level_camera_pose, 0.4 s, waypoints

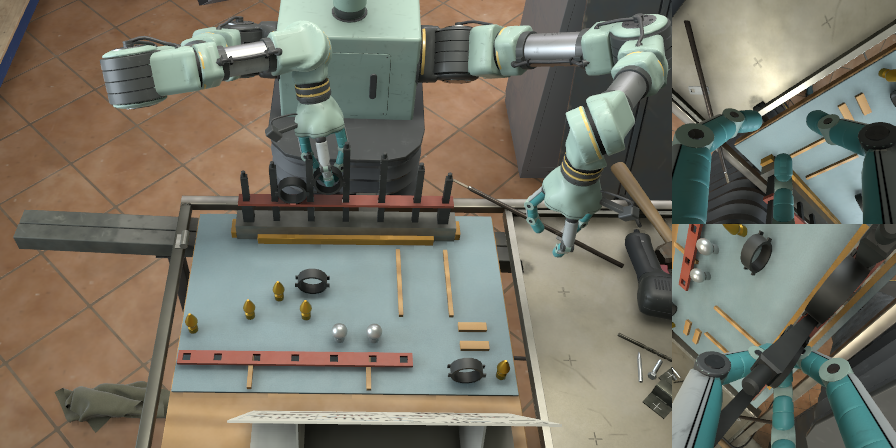R -11 1006 944, 16 92 -36, -3 37 93, 2, tips 0 -14 146, 4 2 147, -8 3 147. L 369 987 794, -1 100 0, -8 0 -100, 46, tips 0 31 147, 27 -16 147, -26 -16 146. Base. Camera 1186, 0 77 64, 100 0 0
R497751486516592464497537593002t500500500i500500500m500500500 L592747448499600500492500400046t500500500i500500500m500500500 B500500500

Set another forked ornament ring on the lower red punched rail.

R497756487516591461497540592000t500502499i495498498m504499498 Li500500499
